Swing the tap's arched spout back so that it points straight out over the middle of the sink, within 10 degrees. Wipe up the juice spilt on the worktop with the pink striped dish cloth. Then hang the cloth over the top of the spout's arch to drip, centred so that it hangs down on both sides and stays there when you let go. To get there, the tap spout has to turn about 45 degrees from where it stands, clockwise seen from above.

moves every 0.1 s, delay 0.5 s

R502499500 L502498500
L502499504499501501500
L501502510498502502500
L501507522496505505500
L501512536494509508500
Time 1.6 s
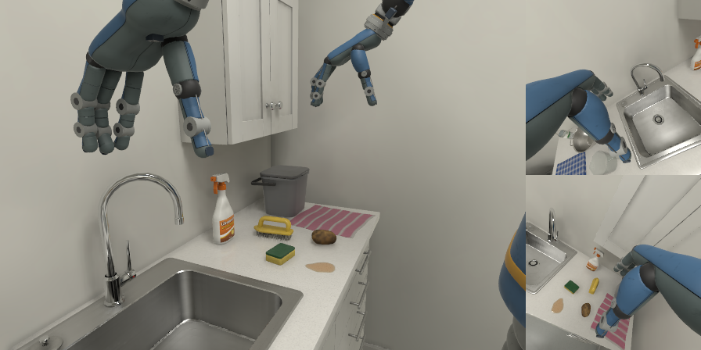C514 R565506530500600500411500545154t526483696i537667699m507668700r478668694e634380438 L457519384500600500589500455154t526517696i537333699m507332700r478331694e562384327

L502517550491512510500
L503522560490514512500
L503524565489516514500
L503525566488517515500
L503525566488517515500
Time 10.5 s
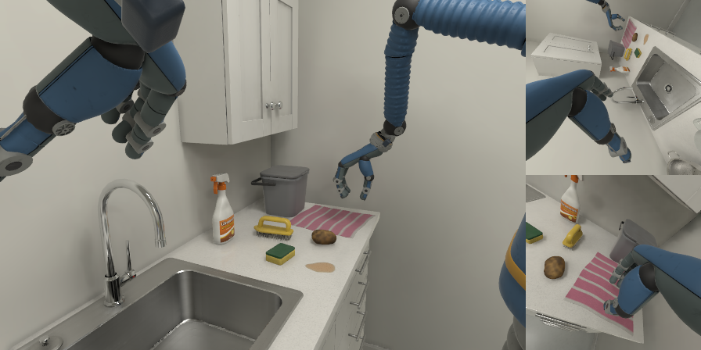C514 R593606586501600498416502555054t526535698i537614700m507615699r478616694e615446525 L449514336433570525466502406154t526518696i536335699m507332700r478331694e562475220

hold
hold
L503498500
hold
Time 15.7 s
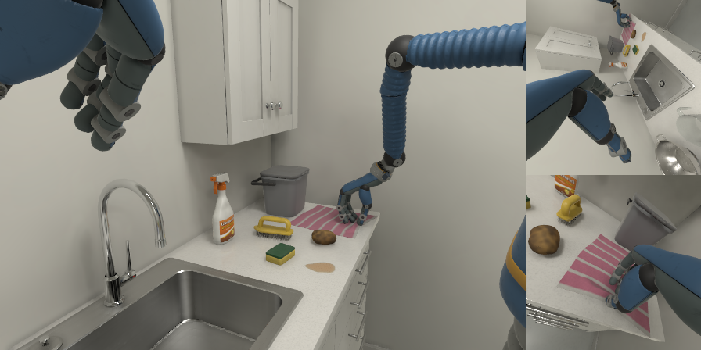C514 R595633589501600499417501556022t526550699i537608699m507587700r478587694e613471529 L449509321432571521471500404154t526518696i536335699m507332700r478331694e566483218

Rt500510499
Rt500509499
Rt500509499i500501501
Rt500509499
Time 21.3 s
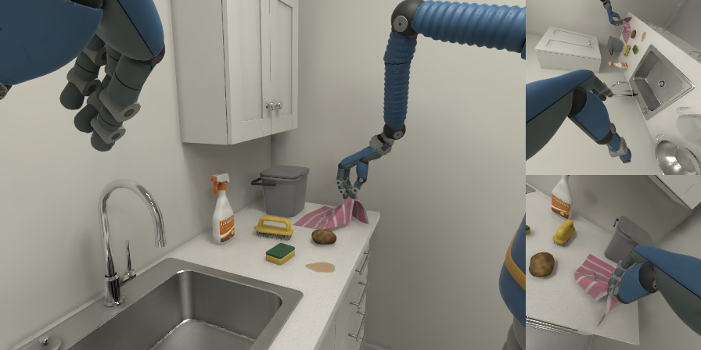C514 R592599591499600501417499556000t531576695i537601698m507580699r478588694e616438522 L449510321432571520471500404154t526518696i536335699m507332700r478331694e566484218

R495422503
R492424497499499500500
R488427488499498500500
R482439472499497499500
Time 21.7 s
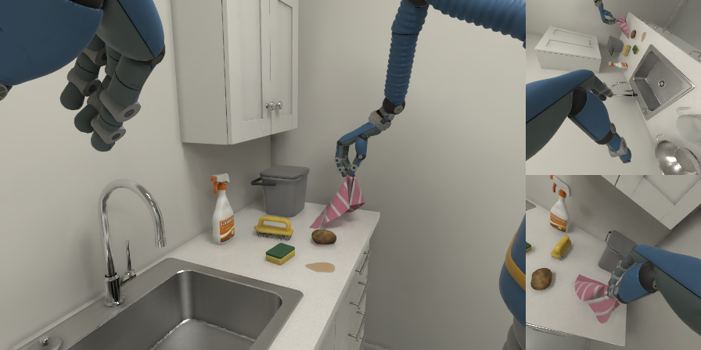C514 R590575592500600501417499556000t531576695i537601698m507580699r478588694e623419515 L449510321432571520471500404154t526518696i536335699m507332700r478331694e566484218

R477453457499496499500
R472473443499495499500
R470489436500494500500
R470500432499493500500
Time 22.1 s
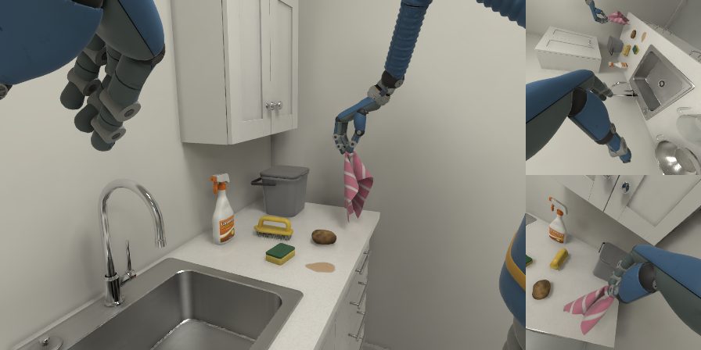C514 R588551592499600500417499555000t531576695i537600698m507580699r478588694e627404505 L449509321432571520471500404154t526518696i536335699m507332700r478331694e566484218

R471505432499493500500
R471507431498493500500
R470508431498493500500
R470509430498493500500
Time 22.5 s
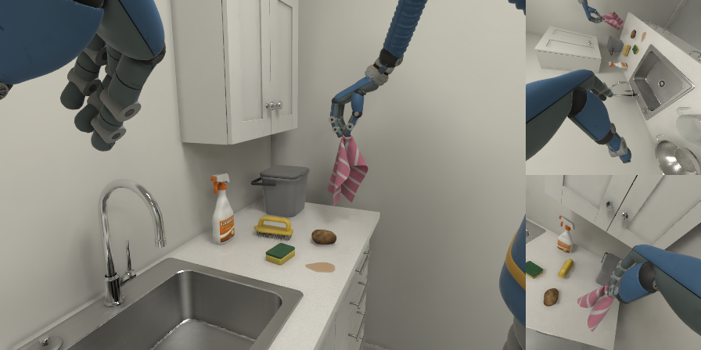C514 R580537579500600501415499552000t531576695i537600698m507580699r478588694e625396488 L449510321432571520471500404154t526518696i536335699m507332700r478331694e566483218

R470508430499493500500
R471509430499493500500e489499466
R471509431499493500500e497496475
R471508431498492500500e505492485
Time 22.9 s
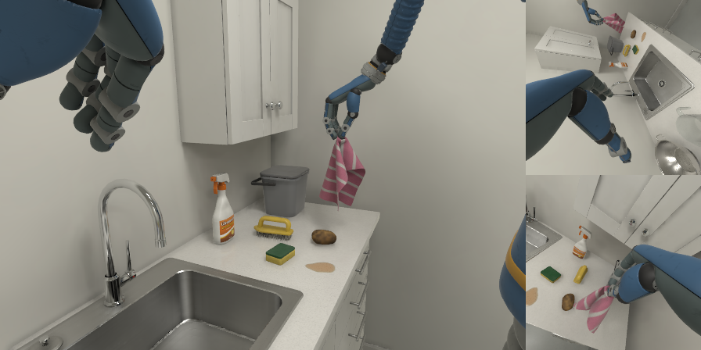C514 R569539555500600501411499545000t531576695i537600698m507580699r478588694e621393475 L449510321432571520471500404154t526518696i536335699m507332700r478331694e566483218

R471507432498493500500e508492490
R472507434498493500500e507494493
R475506439498494501500e506495497
R480504452498495501500e503498499
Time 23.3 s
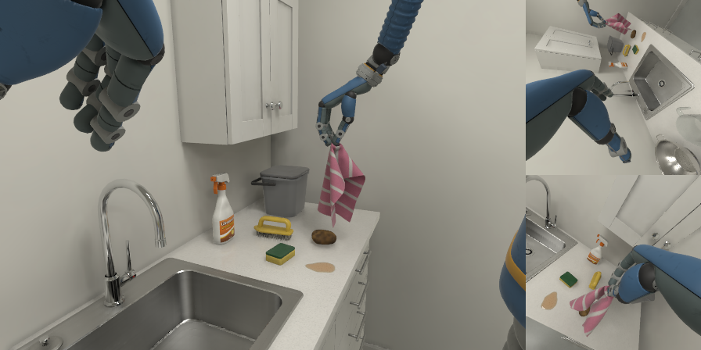C514 R560541535500600502408499540000t531576695i537600698m507580699r478588694e617392461 L449510321432571520471500404154t526518696i536335699m507332700r478331694e566483218

R487503465498496501500
R493501481
hold
hold
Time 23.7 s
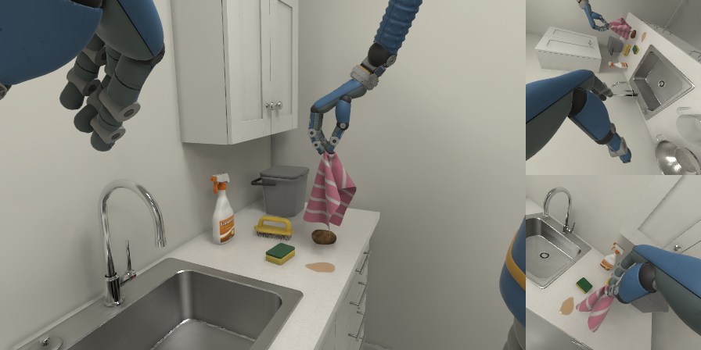C514 R551544514501600501406500533000t531576695i537600698m507580699r478588694e619389455 L449509321432571520471500404154t526518696i536335699m507332700r478331694e566483218

R502499500
hold
hold
hold
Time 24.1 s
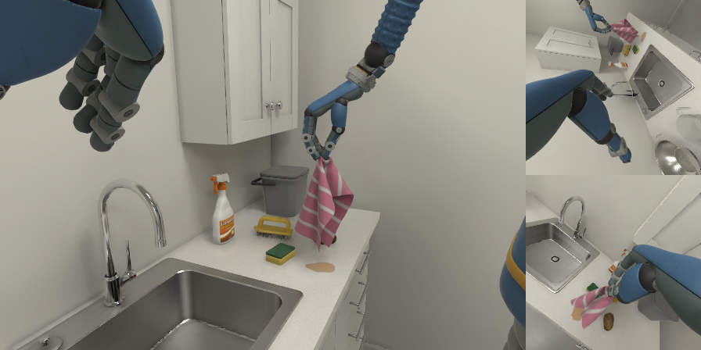C514 R546545502501600501405500530000t531576695i537601698m507580699r478588694e619389452 L449510321432571520471500404154t526518696i536335699m507332700r478331694e566483218

hold
hold
hold
hold
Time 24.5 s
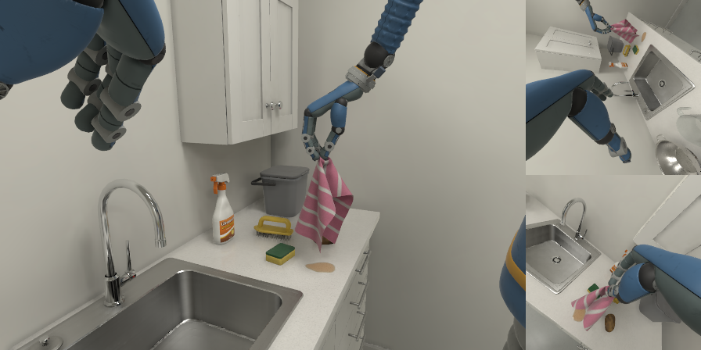C514 R546545502500600500404500529000t531577695i537601698m507580699r478588694e619389453 L449509322432571521471500404154t526518696i536335699m507332700r478331694e566483218

hold
hold
hold
hold
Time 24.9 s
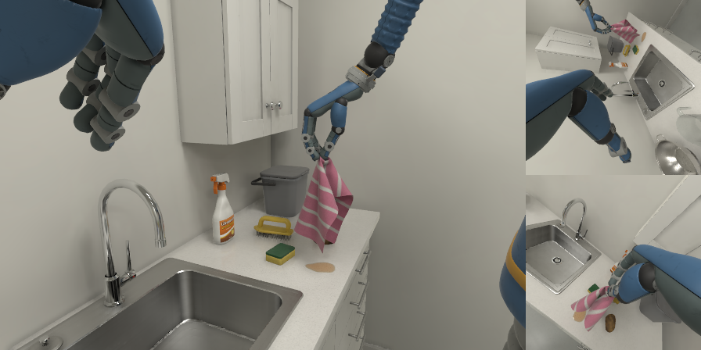C514 R546545502500600500404500529000t531577695i537601698m507580699r478588694e619389454 L449510321432571521471500404154t526518696i536335699m507332700r478331694e566483218

hold
hold
hold
hold
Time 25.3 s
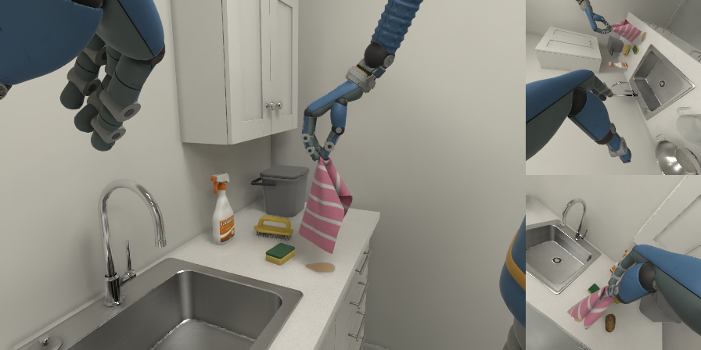C514 R546545502500600500404500529000t531577695i537601698m507580699r478588694e619389454 L449509321432571521471500404154t526518696i536335699m507332700r478331694e566483218

hold
hold
hold
hold
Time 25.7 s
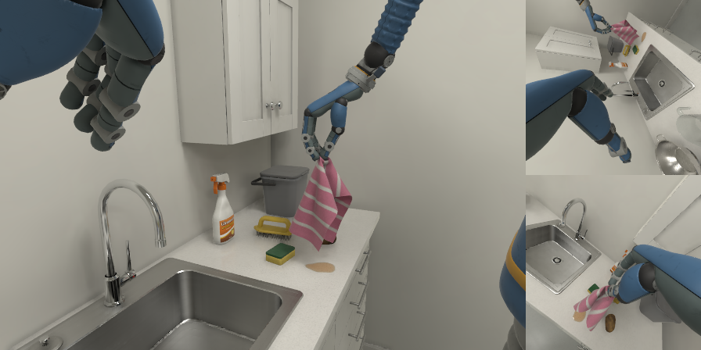C514 R546545502500600500404500529000t531577695i537601698m507580699r478588694e619389454 L449510321432571521471500404154t526518696i536335699m507332700r478331694e566483218

hold
hold
hold
hold
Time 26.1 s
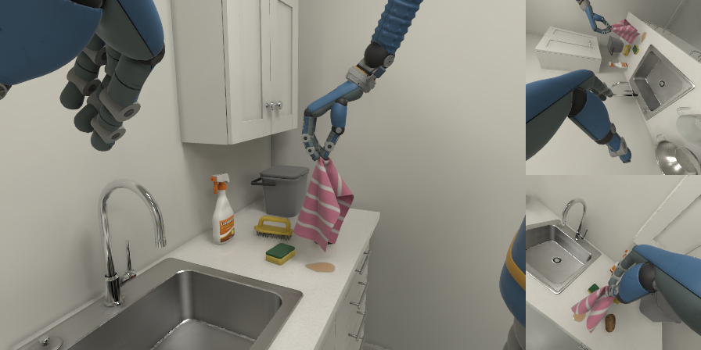C514 R546545502500600500404500529000t531577695i537601698m507580699r478588694e619389454 L449510321432571521471500404154t526518696i536335699m507332700r478331694e566483218

hold
hold
hold
hold
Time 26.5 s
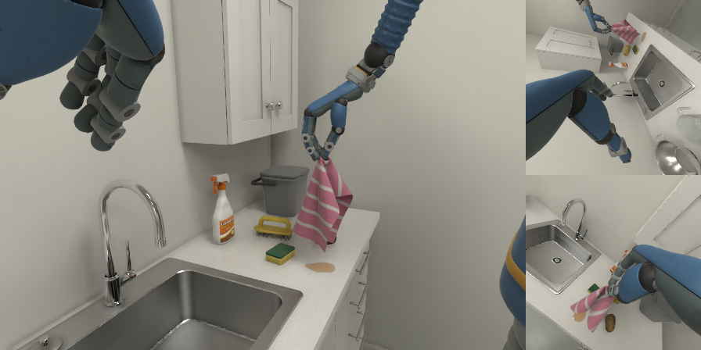C514 R546545502500600500404500529000t531577695i537601698m507580699r478588694e619389454 L449510321432571521471500404154t526518696i536335699m507332700r478331694e566483218

hold
hold
hold
hold
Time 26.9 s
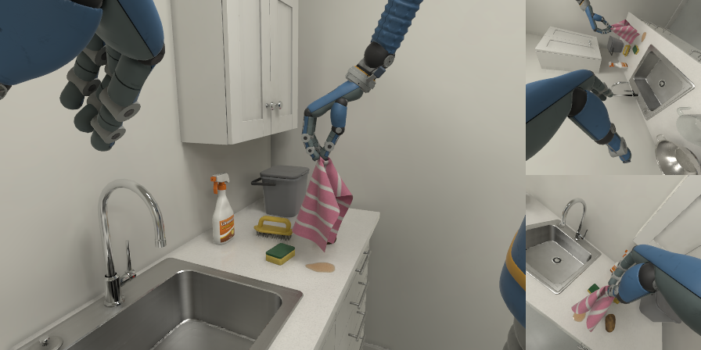C514 R546545502500600500404500529000t531577695i537601698m507580699r478588694e619389454 L449510321432571521471500404154t526518696i536335699m507332700r478331694e566483218

hold
hold
hold
hold
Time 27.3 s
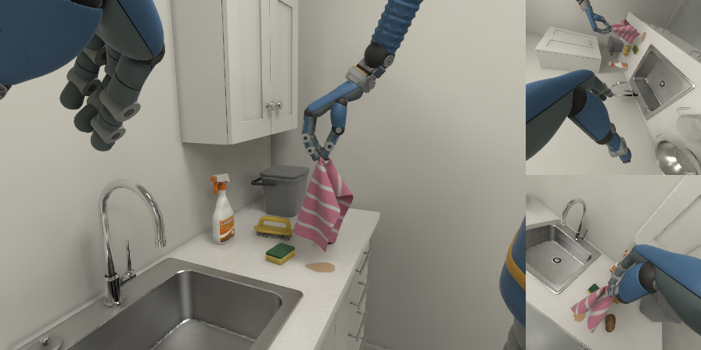C514 R546545502500600500404500529000t531577695i537601698m507580699r478588694e619389454 L449510321432571521471500404154t526518696i536335699m507332700r478331694e566483218

hold
hold
hold
hold
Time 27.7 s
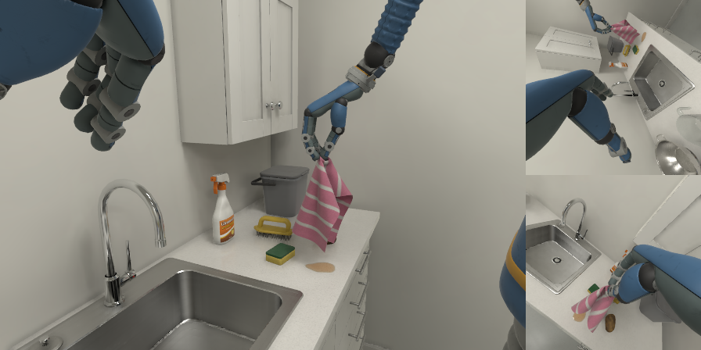C514 R546545502500600500404500529000t531577695i537601698m507580699r478588694e619389454 L449510321432571521471500404154t526518696i536335699m507332700r478331694e566483218

hold
hold
hold
hold
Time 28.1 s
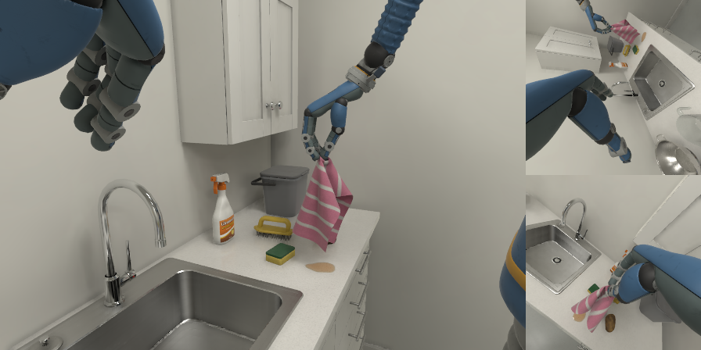C514 R546545502500600500404500529000t531577695i537601698m507580699r478588694e619389454 L449510321432571521471500404154t526518696i536335699m507332700r478331694e566483218

hold
hold
hold
hold
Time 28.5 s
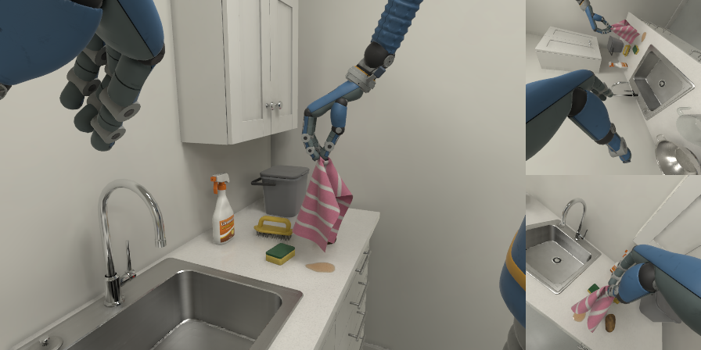C514 R546545502500600500404500529000t531577695i537601698m507580699r478588694e619389454 L449510321432571521471500404154t526518696i536335699m507332700r478331694e566483218

hold
hold
hold
hold
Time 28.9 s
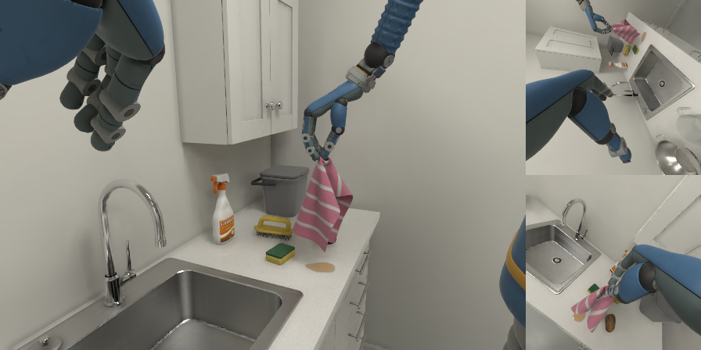C514 R546545502500600500404500529000t531577695i537601698m507580699r478588694e619389454 L449510321432571521471500404154t526518696i536335699m507332700r478331694e566483218

hold
hold
hold
hold
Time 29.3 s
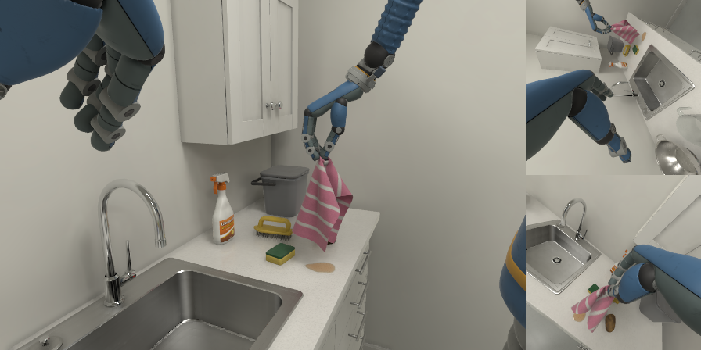C514 R546545502500600500404500529000t531577695i537601698m507580699r478588694e619389454 L449510321432571521471500404154t526518696i536335699m507332700r478331694e566483218

hold
hold
hold
hold
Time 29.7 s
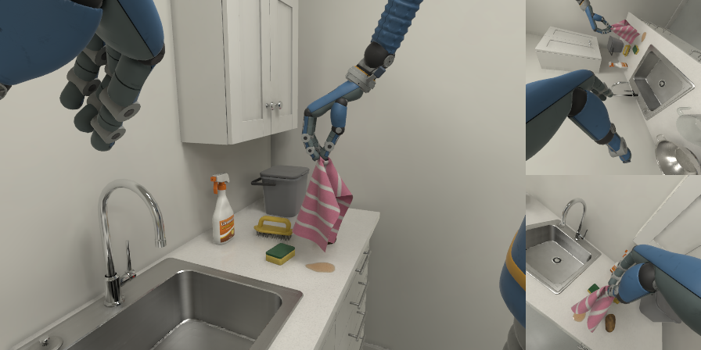C514 R546545502500600500404500529000t531577695i537601698m507580699r478588694e619389454 L449510321432571521471500404154t526518696i536335699m507332700r478331694e566483218

hold
hold
hold
hold
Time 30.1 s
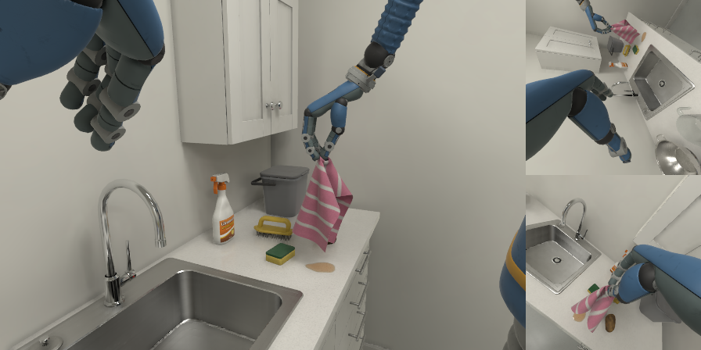C514 R546545502500600500404500529000t531577695i537601698m507580699r478588694e619389454 L449510321432571521471500404154t526518696i536335699m507332700r478331694e566483218

hold
hold
hold
hold
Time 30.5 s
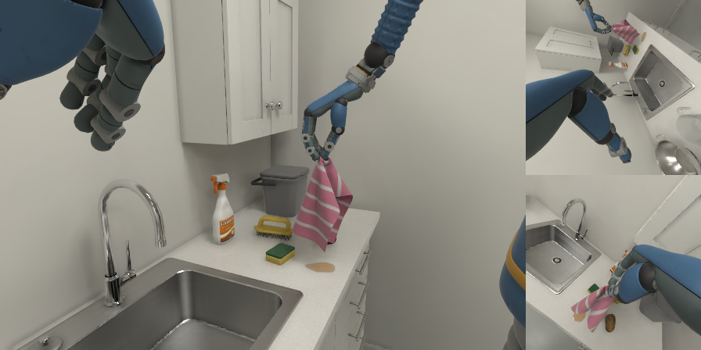C514 R546545502500600500404500529000t531577695i537601698m507580699r478588694e619389454 L449510321432571521471500404154t526518696i536335699m507332700r478331694e566483218

R502507501e492507507
R502518501e484514510
R503537502e470526514
R503554503e461537521
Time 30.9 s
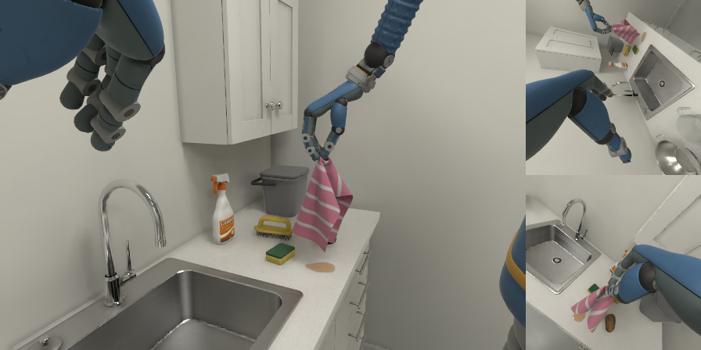C514 R546545502500600500404500529000t531577695i537601698m507580699r478588694e619389454 L449510321432571521471500404154t526518696i536335699m507332700r478331694e566483218

R504566504e454548524
R504573504e453555528
R504575504e453560524
R505575504e457563527
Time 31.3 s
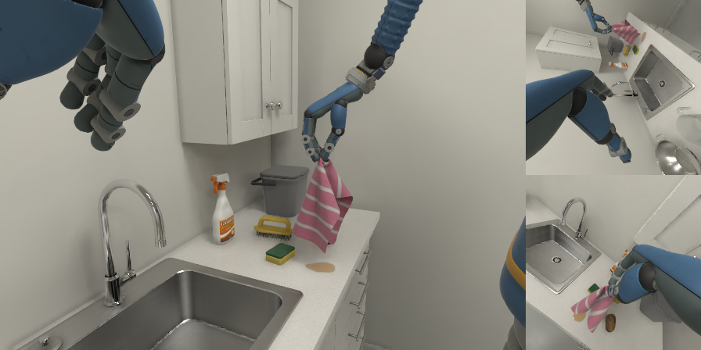C514 R546548502500600500404500529000t531577695i537601698m507580699r478588694e616392456 L449509321432571521471500404154t526518696i536335699m507332700r478331694e566483218

R505576503e458567523
R505576503e460571517
R505576504e461575511
R504576504
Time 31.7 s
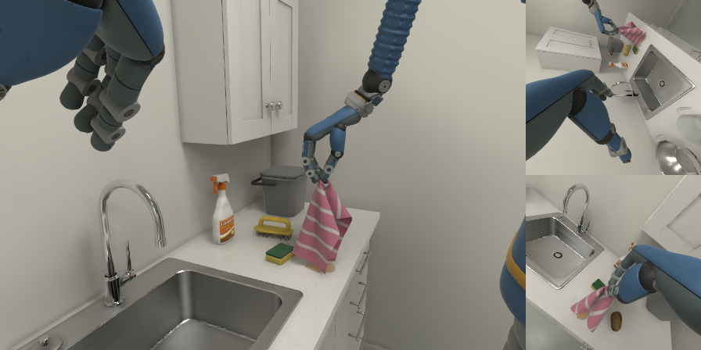C514 R546569503501600499404501529000t531577695i537601698m507580699r478588694e603406465 L449510321432571521471500404154t526518696i536335699m507332700r478331694e566483218

R503574504
R503570504
R502562505
R500552507
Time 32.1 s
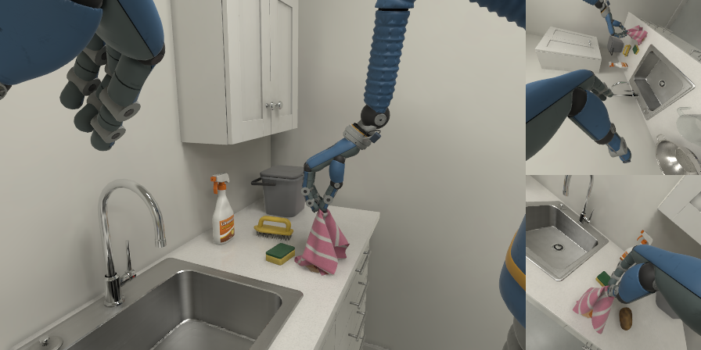C514 R547593504501600499404501529000t531577695i537601698m507580699r478588694e591427472 L449509321432571521471500404154t526518696i536335699m507332700r478331694e566484218

R495543511
R488535511
R476524500
R467513483e494516489
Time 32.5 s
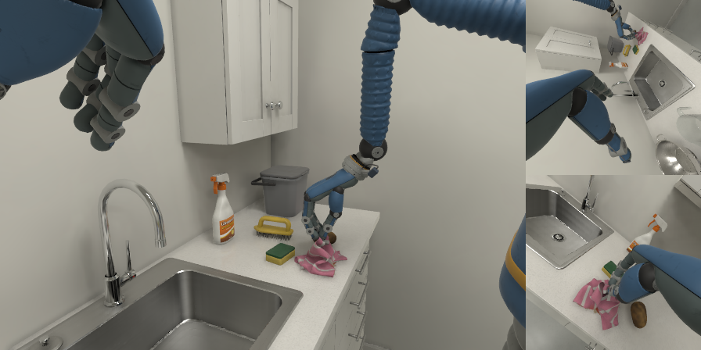C514 R547617505501600499404501529000t531577695i537601698m507580699r478588694e583449476 L449510321432571521471500404154t526518696i536335699m507332700r478331694e566484218

R467504462e493505480
R477504448e495501484
R500503443e497498489
R523503450e501500503
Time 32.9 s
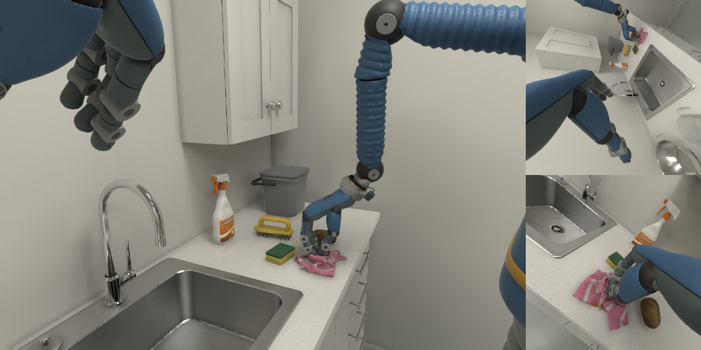C514 R545631508501600499404501529000t531577695i537601698m507580699r478588694e581461479 L449509321432571521471500404154t526518696i536335699m507332700r478331694e566484218

R543503473e506501519
R552503500e510503532
R550504527
R539503545
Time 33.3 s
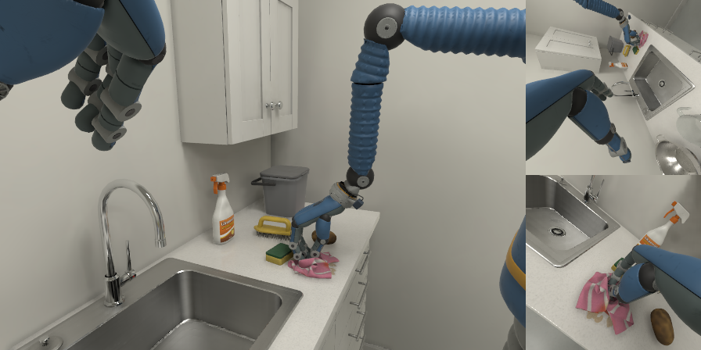C514 R535632498500600500405500530000t531577695i537601698m507580699r478588694e580460474 L449510321432571521471500404154t526518696i536335699m507332700r478331694e566483218

R519503555
R498503555
R475503539
R458502518
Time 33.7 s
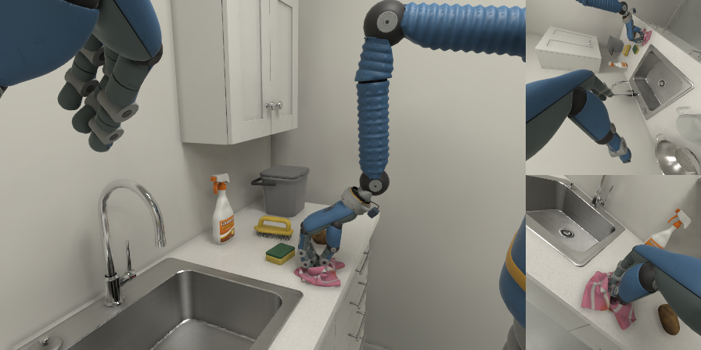C514 R546632490499600502404498529000t531577695i537601698m507580699r478588694e582460480 L449510321432571521471500404154t526518696i536335699m507332700r478331694e566483218

R453502490
R457502466
R474502448
R493502441
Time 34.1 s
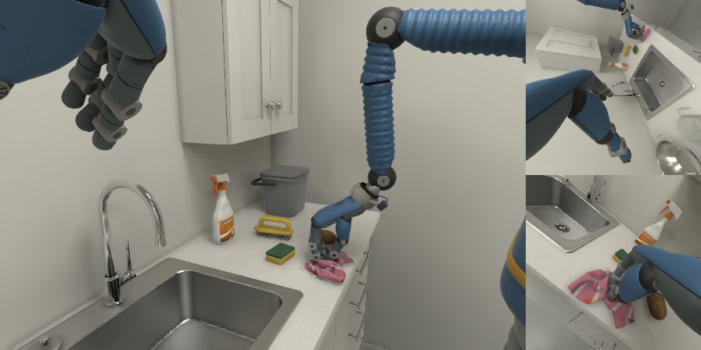C514 R551632505499600500404499529000t531577695i538601698m507579698r478588694e588460495 L450509321432571521471500404154t526518696i536335699m507332700r478331694e566483218

R520502450
R541502467 L505497501
R551502496
R551502522
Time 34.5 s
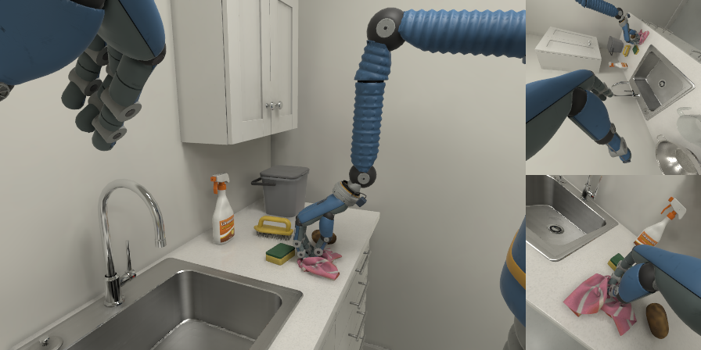C514 R537633503500600499404501530000t531577695i537601698m507579698r478588694e584460487 L449510322432571520471500404154t526518696i536335699m507332700r478331694e566483218

R539502544e515504541
R524502554 L502498502
R501502545
R482502528
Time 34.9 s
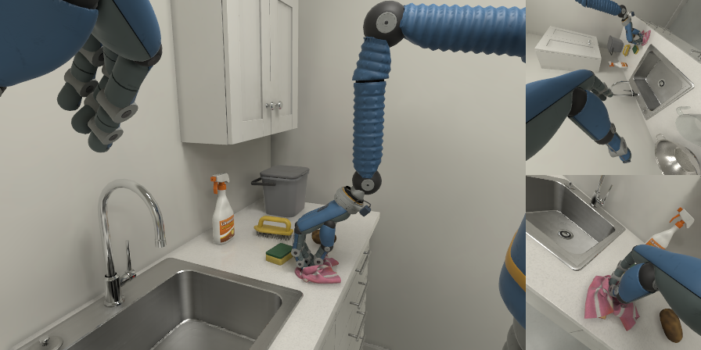C514 R542632489499600501404499530000t531577695i537601698m507579698r478588694e581460477 L449510321432571521471500404154t526518696i536335699m507332700r478331694e566483218

R469501498 L502499499
R465501472501500499500
R466501452
R469501442
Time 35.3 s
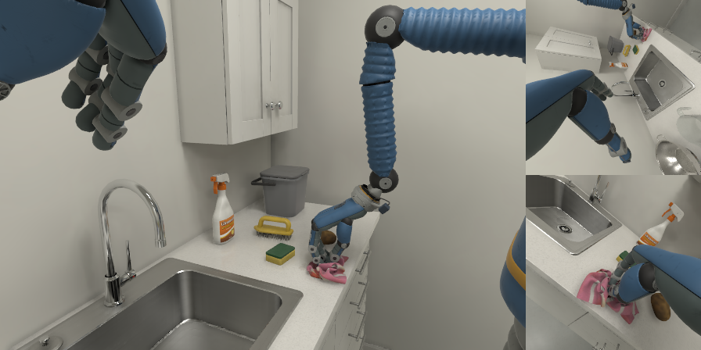C514 R552633501498600500404498529000t531577695i538601698m507579698r478588694e586460490 L449509322432571521471500404154t526518696i536335699m507332700r478331694e566483218

R471500438e483504453
R473495439e490498468 L504497501
R475480445e497484480
R476462453e503468486
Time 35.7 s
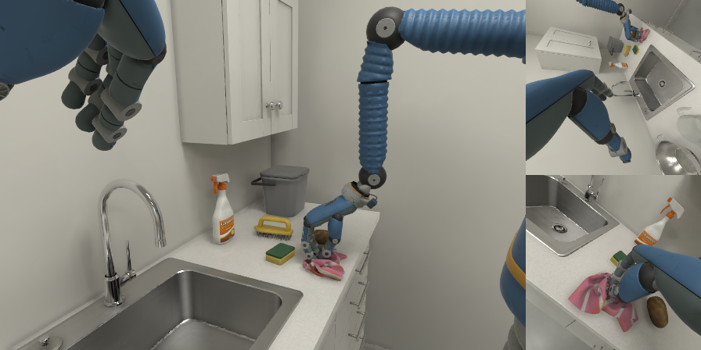C514 R543633501500600499404500529000t531577695i537601698m507579698r478588694e584460485 L449510322432571521471500404154t526518696i536335699m507332700r478331694e566483218

R477445461e509454491
R478435466e512446487
R478431470499499501500e515444488
R478429473499498502500e517445487 L503498500
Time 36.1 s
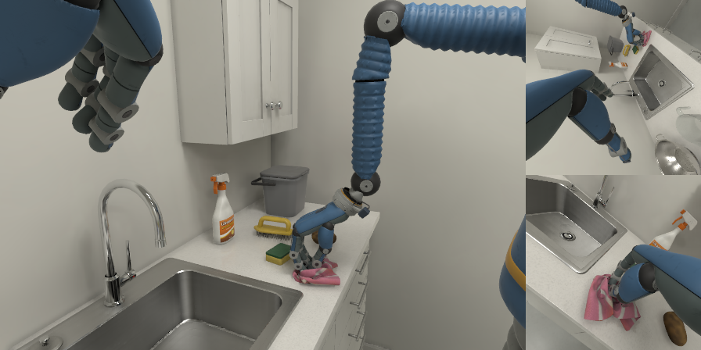C514 R534632482500600500404500530000t531577695i537601698m507579698r478588694e580458473 L449510321432571520471500404154t526518696i536335699m507332700r478331694e566483218

R477429477499498503500e519447485 L503498500
R476429481500498504500e520450481
R475428485500497506500e521452480
R475428488501497507500e522455481
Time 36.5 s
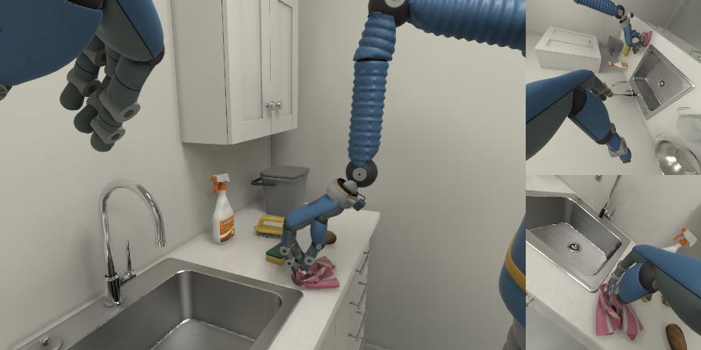C514 R526616470500600501405499530000t531577695i537601698m507579698r478588694e583442468 L449510322432571520471500404154t526518696i536335699m507332700r478331694e566483218

R475427490501497508500e523458482
R475427492502497508500
R474427492502496509500
R474428492502496509500
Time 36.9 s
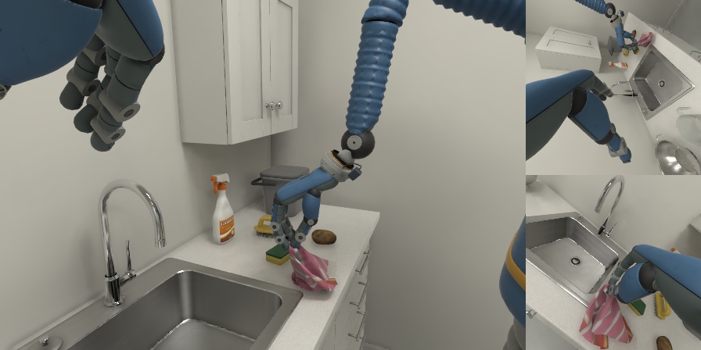C514 R519594462496600502404496528000t531577695i537601698m507579698r478588694e590425463 L449510321432571520471500404154t526518696i536335699m507332700r478331694e566483218

R474429493502497509500
R476432493501497508500
R480444494501498507500
R486458496501498505500
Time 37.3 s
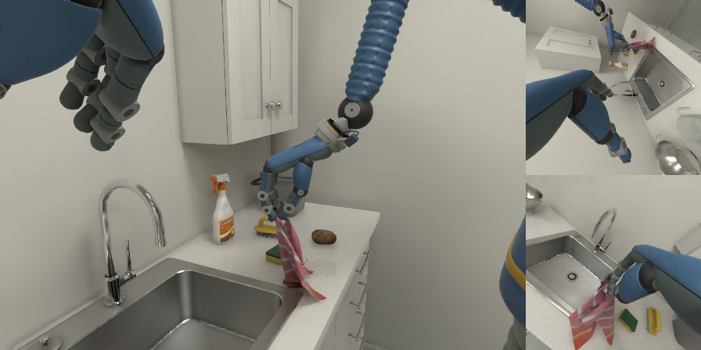C514 R510572459488599504404487525000t531577695i537601698m507579698r478588694e598410457 L449510321432571520471500404154t526518696i536335699m507332700r478331694e566483218

R492475498
R497487500500499502500
hold
hold
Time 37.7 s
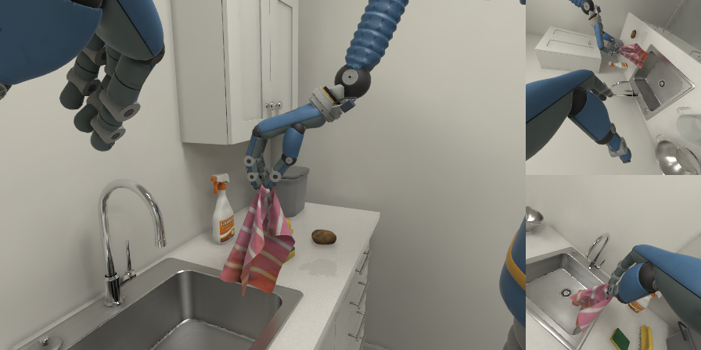C514 R501550456478598505405478521000t531577695i537601698m507579698r478588694e607399453 L449510321432571520471500404154t526518696i536335699m507332700r478331694e566483218

hold
hold
hold
hold
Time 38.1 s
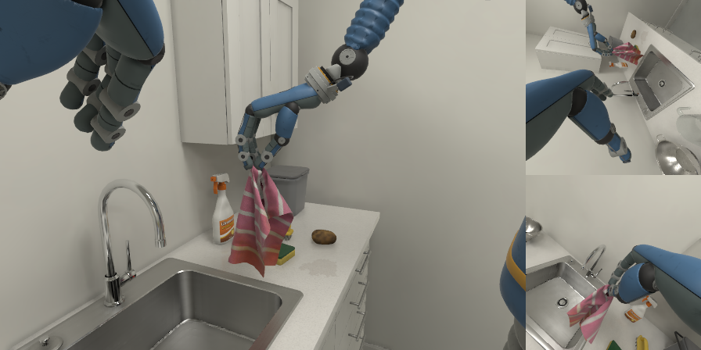C514 R497542455476597506405475520000t531577695i537601698m507579698r478588694e610397452 L449510321432571521471500404154t526518696i536335699m507332700r478331694e566483218

hold
hold
hold
hold
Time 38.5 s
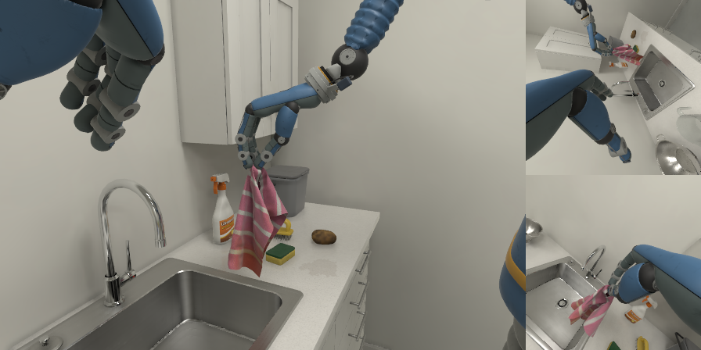C514 R497542455475597505405474520000t531577695i537601698m507579698r478588694e610397452 L449509321432571521471500404154t526518696i536335699m507332700r478331694e566483218

hold
R502498500
hold
hold
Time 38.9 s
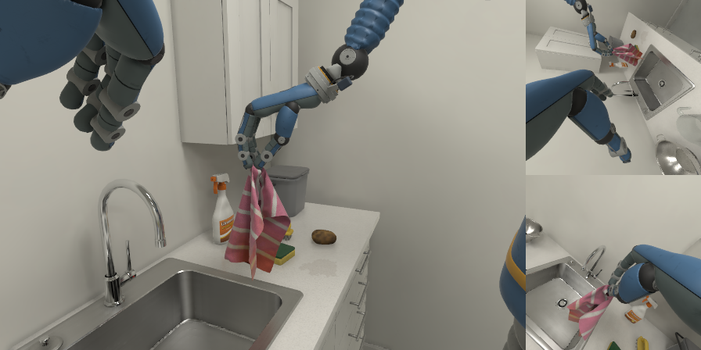C514 R497542455475597505405474520000t531577695i537601698m507579698r478588694e610397452 L449509321432571521471500404154t526518696i536335699m507332700r478331694e566483218

hold
hold
hold
hold
